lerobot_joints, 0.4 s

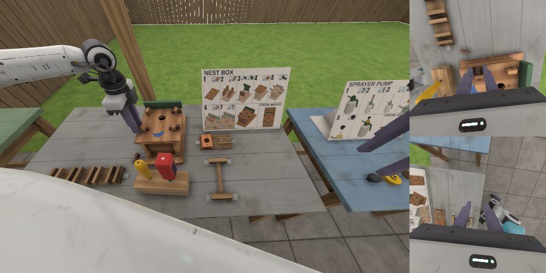R joints 131 59 -108 116 -63 98 127, 369 -264 327, 0 0 -100, -95 -32 0, 40. L joints 109 72 -114 108 -87 84 144, 415 387 163, -1 2 -100, 94 34 0, 30. Torso joints 382. Base. Head 17 52. Camera 142 22 564, 59 18 -78, 29 -96 0
{"right_j1.pos": 131.2, "right_j2.pos": 59.2, "right_j3.pos": -107.7, "right_j4.pos": 115.8, "right_j5.pos": -63.4, "right_j6.pos": 97.6, "right_j7.pos": 126.7, "right_grip.pos": 32, "left_j1.pos": 109.1, "left_j2.pos": 72.4, "left_j3.pos": -113.6, "left_j4.pos": 107.5, "left_j5.pos": -86.8, "left_j6.pos": 84.3, "left_j7.pos": 143.6, "left_grip.pos": 23, "t1.pos": 382.1, "forward.pos": 0.0, "left.pos": 0.0, "turn_left.pos": 0.0, "pan.pos": 17.1, "tilt.pos": 51.7}

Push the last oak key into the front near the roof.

{"right_j1.pos": 131.2, "right_j2.pos": 59.2, "right_j3.pos": -107.7, "right_j4.pos": 115.8, "right_j5.pos": -63.4, "right_j6.pos": 97.6, "right_j7.pos": 126.7, "right_grip.pos": 32, "left_j1.pos": 111.3, "left_j2.pos": 72.6, "left_j3.pos": -111.6, "left_j4.pos": 107.7, "left_j5.pos": -85.5, "left_j6.pos": 88.4, "left_j7.pos": 141.1, "left_grip.pos": 23, "t1.pos": 382.1, "forward.pos": 0.0, "left.pos": 0.0, "turn_left.pos": 0.0, "pan.pos": 17.0, "tilt.pos": 51.7}
